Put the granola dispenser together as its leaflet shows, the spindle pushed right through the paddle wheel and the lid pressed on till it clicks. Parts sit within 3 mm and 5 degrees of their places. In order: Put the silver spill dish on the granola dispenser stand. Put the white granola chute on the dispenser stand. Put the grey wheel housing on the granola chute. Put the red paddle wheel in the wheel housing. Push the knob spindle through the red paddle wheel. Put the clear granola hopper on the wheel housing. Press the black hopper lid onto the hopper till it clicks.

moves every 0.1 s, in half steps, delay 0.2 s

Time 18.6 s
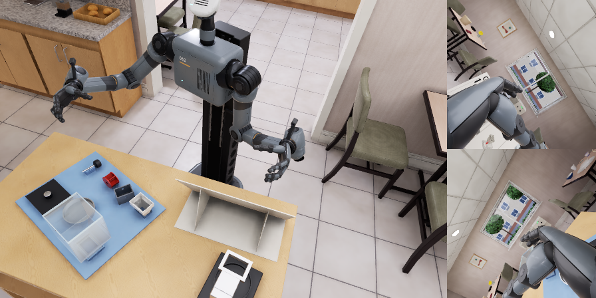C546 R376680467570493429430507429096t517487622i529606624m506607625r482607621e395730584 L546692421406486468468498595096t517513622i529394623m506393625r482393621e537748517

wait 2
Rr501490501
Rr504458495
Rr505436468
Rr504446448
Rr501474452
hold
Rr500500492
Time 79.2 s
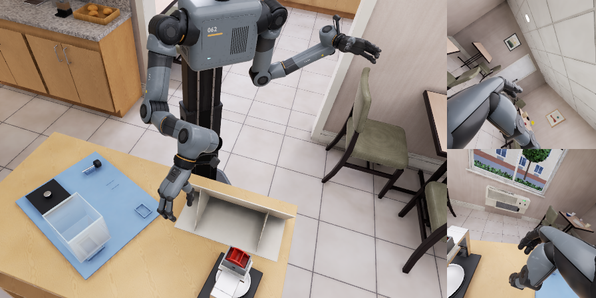C546 R477698375516597482427499431052t517512623i527581624m506581625r487541566e447687471 L645641525484486402401498516096t517513622i529394623m506393625r482393621e556698562

R423540573500530500500e470522577
R423542573500532500500e474518578
R423540573500532500500e477512579
R425540574500532500500e482508578
R425538574500534500500e486506577
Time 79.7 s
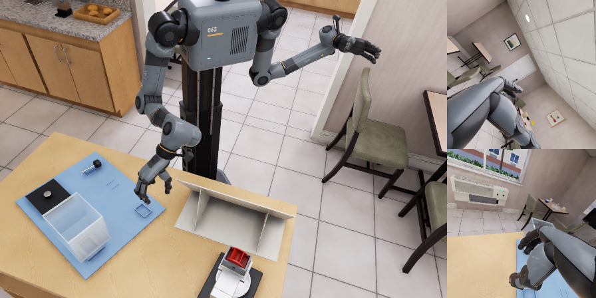C546 R456708395510597477412499453052t517512623i527581624m506581625r487541566e437693492 L645641525485486402401498516096t517513622i529394623m506393625r482393621e556698562

R425538574498536499500e489502576
R427538574498536499500
R427536574500534500500
R427536574500534500500e497492567
R428536572498536501500e476482562
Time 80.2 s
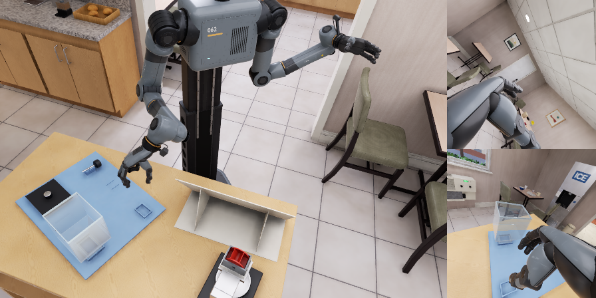C546 R435718415503596473401499484052t517512623i527581624m506581625r487541566e434694514 L645641525485486402401498516096t517513622i529394623m506393625r482393621e556698562

R428538572499536502500e475478558
R425536574500536500500e480478555
R427536574498536499500e478474554
R429536575498534499500e485476552
R427536574500532500500e480472546
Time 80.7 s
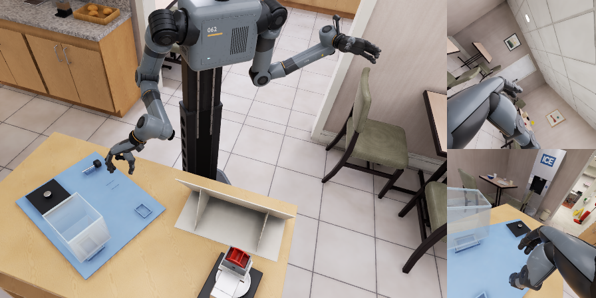C546 R417727433495596472401499514052t517512623i527581624m506581625r487541566e429690531 L645641525485486402401498516096t517513622i529394623m506393625r482393621e556698562

R429538575500532500500e483472543
R429540575500530500500e495476542
R429542575500528500500e494474540
R430542573498526499500e483470535
R432544571498524499500e488474530
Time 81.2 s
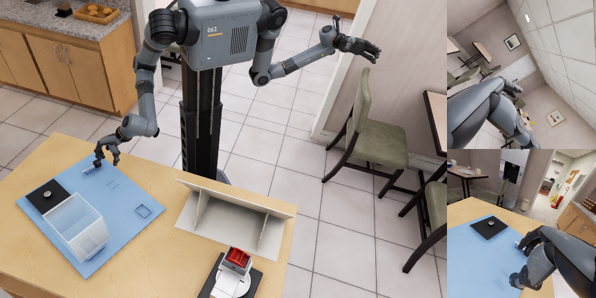C546 R396739455486595474411500545052t517512623i527581624m506581625r487541566e425683544 L645641525485486402401498516096t517513622i529394623m506393625r482393621e556698562

R437548568500520500500e502484525
R448546559500516500500e508490519
R459538545500512500500e505494512
R474528530500508500500e502496507
R488514515
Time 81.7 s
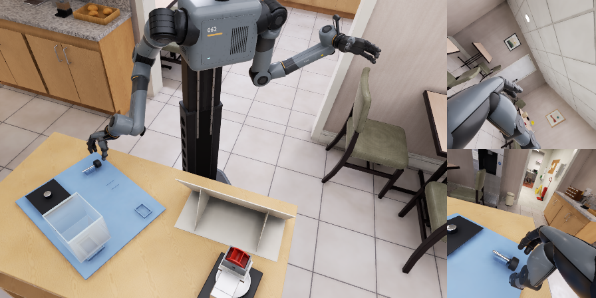C546 R379751473482595476421501561052t517512623i527581624m506581625r487541566e424677552 L644641525484486402401498516096t517513622i529394623m506393625r482393621e556698562

R497504505
hold
hold
R499524498501500502500t500502500i500498500m500498500
R497546497503498503500t500504500
R495550495t501515499i499493500m500493499r500500498
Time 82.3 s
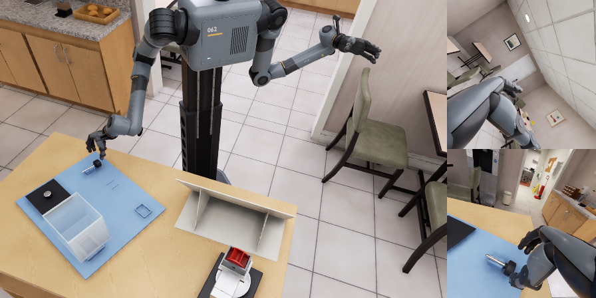C546 R376753476481595476422500563052t517512623i527581624m506581625r487541566e424676553 L645641525485486402401498516096t517513622i529394623m506393625r482393621e556698562

R495544495t500501500i500499500m500499500r500499500
R497534495t501512498i499493499m500493498r500500499
R499524498t500499500i500498500m500498500r500500501e495506486
R498514499t500506500i499492500m500492500r500500501
R498506499t499496501m500495501
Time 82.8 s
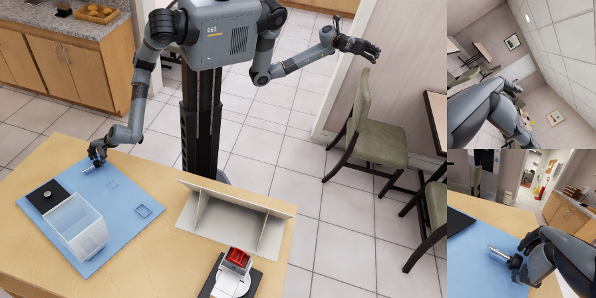C546 R375765475480595477422499562040t517520623i526576624m506576624r487540566e425681548 L644641525484486402401498516096t517513622i529394623m506393625r482393621e556698562

Rt500506500i500497500m500498500r500500499
Rt502520495i499493498m500494497r500500497
Rt504534488i499487496m500489495
R500502500t504532488i499485496m500488495r500500497
Rt504531488i498479494m500489497r500500497
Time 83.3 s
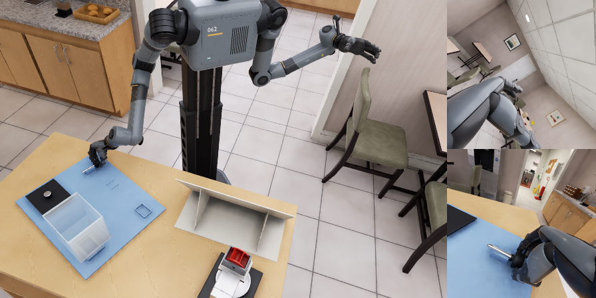C546 R375767475480595477422499563030t517524623i526571625m506570624r487540565e424681547 L645641525485486402401498516096t517513622i529394623m506393625r482393621e556698562

Rt505529489i498475494m500495500
R498498501i498474493r500500497
R498482501t506529488r500500497
R500462500t506526490i498477494m500499500
R513442489499500498500t505519494i499483496m500502501r500501497
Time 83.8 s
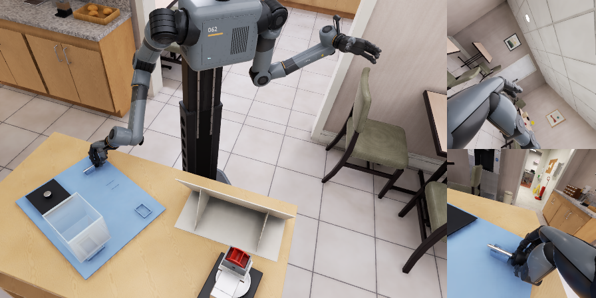C546 R375767475480595477422499562020t515530622i526574625m506560621r487540561e425681547 L645641525485486402401498516096t517513622i529394623m506393625r482393621e556698562

R531430475497498495500t504512497i499486497m500505502e496490514
R546432456496496493500m500505502e496498501
R559440441496496491500i498483496r500501499e500510484
R566450430497496489500t504517495i498478495m500498500e504520470
R564460428497494489500t504521493i498477494m500495499r500501499e504524462
